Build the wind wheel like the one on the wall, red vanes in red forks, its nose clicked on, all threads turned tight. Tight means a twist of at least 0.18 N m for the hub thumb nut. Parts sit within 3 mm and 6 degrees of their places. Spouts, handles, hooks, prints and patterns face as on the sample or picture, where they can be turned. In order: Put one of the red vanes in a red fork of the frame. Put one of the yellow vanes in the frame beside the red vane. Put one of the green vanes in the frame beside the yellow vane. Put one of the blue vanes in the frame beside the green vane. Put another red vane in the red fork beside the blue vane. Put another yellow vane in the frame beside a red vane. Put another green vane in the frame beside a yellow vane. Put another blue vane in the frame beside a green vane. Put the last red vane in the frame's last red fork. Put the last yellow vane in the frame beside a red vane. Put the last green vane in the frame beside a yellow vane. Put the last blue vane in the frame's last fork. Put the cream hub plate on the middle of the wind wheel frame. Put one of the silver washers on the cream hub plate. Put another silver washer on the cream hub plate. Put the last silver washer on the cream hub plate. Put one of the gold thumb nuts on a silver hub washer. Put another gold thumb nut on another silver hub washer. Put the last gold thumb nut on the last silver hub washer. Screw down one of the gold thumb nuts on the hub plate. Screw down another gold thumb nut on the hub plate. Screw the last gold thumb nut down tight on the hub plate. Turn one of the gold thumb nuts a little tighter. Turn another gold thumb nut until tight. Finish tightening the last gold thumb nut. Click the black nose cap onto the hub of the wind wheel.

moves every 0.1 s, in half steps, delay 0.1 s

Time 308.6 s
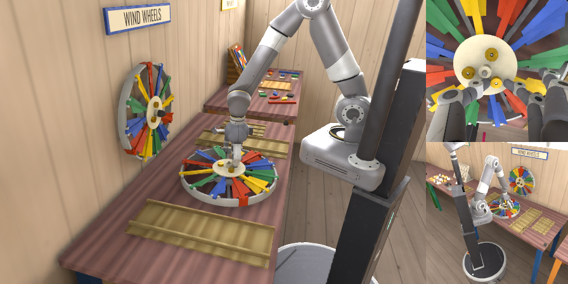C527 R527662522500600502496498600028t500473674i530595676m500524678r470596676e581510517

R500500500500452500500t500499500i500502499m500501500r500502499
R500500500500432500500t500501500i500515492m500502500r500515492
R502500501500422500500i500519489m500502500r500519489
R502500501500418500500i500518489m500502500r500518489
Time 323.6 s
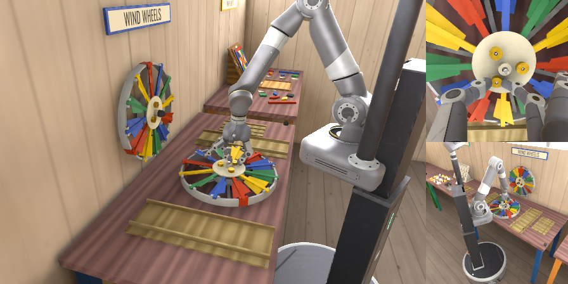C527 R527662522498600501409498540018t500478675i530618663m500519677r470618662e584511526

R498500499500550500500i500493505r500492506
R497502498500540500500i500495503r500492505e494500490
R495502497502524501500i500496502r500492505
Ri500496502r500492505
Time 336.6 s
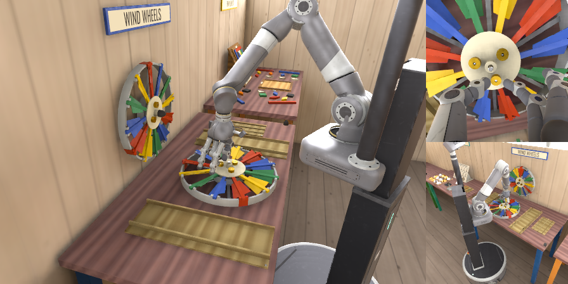C527 R513658518499600498438498422026t500474675i530603672m500523677r470604672e580519539

R524476463501544498500i500514490r500515489
R533490450502556497500i500510493r500511492
R536502445502562497500i500508494r500506495
R535512446501560498500i500506496r500503497
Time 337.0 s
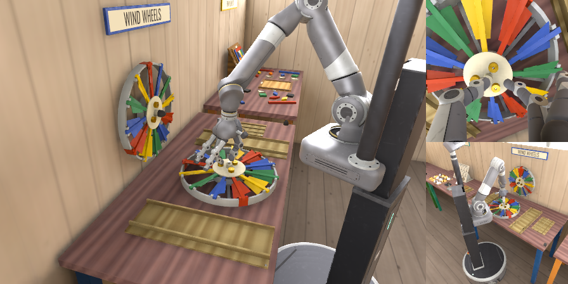C527 R519654509499600500414499448028t500473675i530620661m500524678r470623659e584513531

R527524460501546498500
R518532476500530500500
R509528489500514500500i500501499
R505522496498504499500
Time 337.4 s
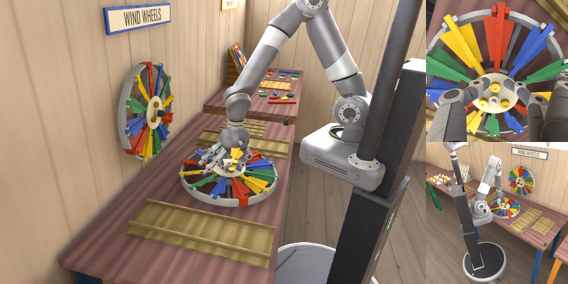C527 R524660501500600501402500478028t500473675i530623659m500524678r470624657e580512522

R501512498
hold
hold
hold
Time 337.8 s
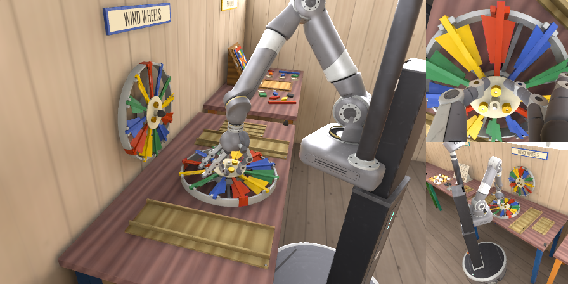C527 R524661500500600500402500478028t500473675i530623658m500524678r470624657e579513523

hold
R498500508500476500500t500498500m500503500
R496500516499452502500
R497500521499438502500
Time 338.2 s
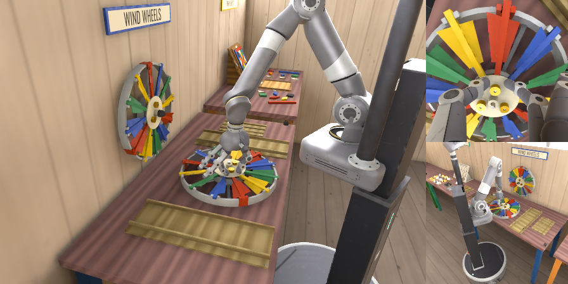C527 R524661502500600500406500466030t500473675i530623658m500526678r470624657e579513524

R497502521499430502500t500504500i500501499m500496500
R496502519499434502500m500496500
R496502516499446502500t500499500
R497502510499470502500t500498500m500496500
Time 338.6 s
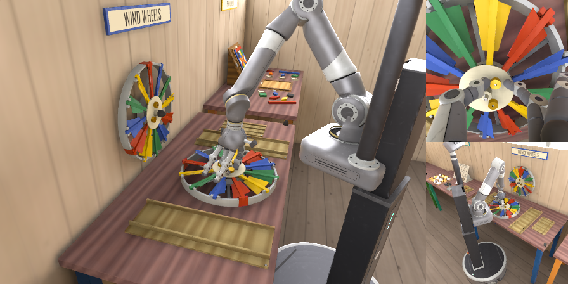C527 R523662506499600498434498425027t500474676i530623659m500524678r470624657e580515531

hold
R500502500500514500500m500496500
R500502500500532500500t500500501m500499500
R500502500500546500500t500507498i500500499m500489496r500497503e498496487
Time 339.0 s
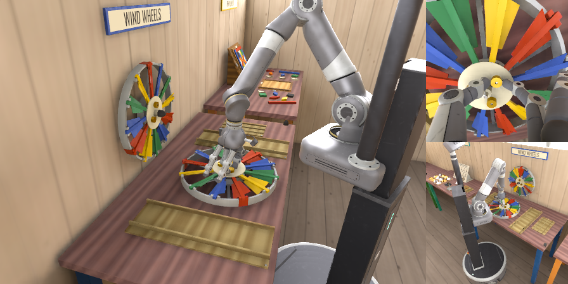C527 R522662507499600498435498424025t500473675i530623659m500521678r470624657e580516533

R502502501500552500500t500517494i500497502m500475489r500495504
R502502501500554500500t500526489i500494505m500462480r500492506
R502500501500554500500t500526488i500494505m500460477r500492506
R502500501499546502500t500526488i500495503m500459477r500492506
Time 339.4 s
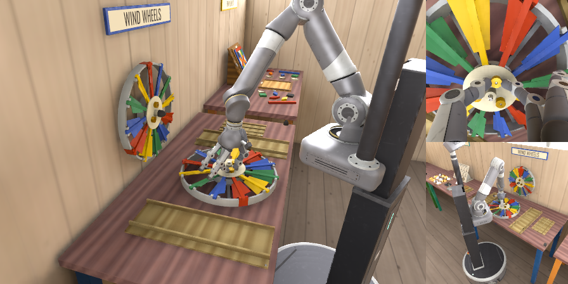C527 R522662507498600499411498455018t500477674i530615666m500518677r470618662e580514529

R500500500499538502500i500496503r500492505
R500500500500522500500t500526489i500497502r500492505
Ri500494504r500492505
Ri500497502r500493504
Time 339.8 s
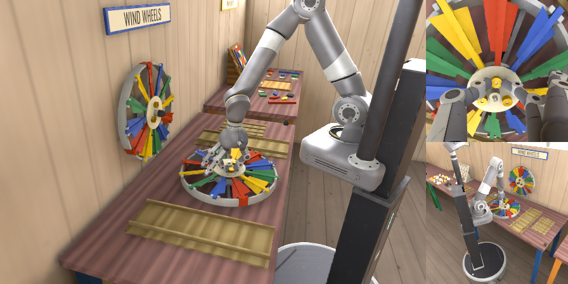C527 R522662507498600499403498476018t500477674i530610669m500518677r470608668e580513526

Ri500497502r500493504
Ri500498501r500493504
hold
R500500500500504500500r500495503
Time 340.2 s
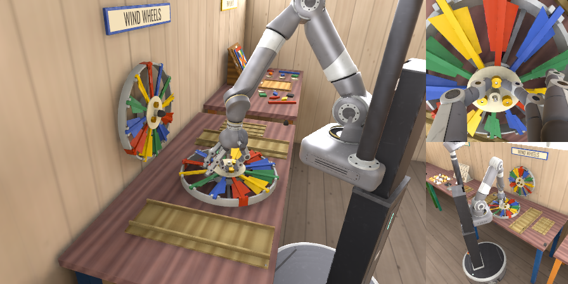C527 R522662507498600499403498476018t500477674i530605672m500518677r470600673e580513526

R500500500500520500500i500498501r500495503
R500500500500538500500
R500500500500546500500i500497502r500498501
R500500500500544500500
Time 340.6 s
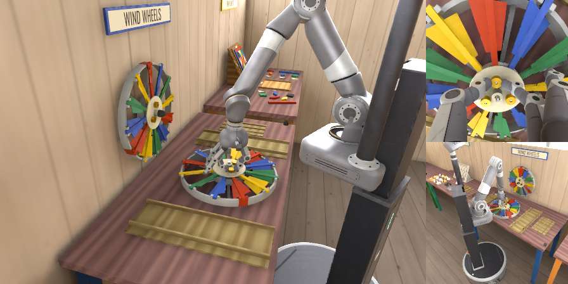C527 R523662507498600500400498496018t500477674i530604673m500518677r470595676e580513524

R500500500502528501500
Ri500500499
hold
Ri500500499
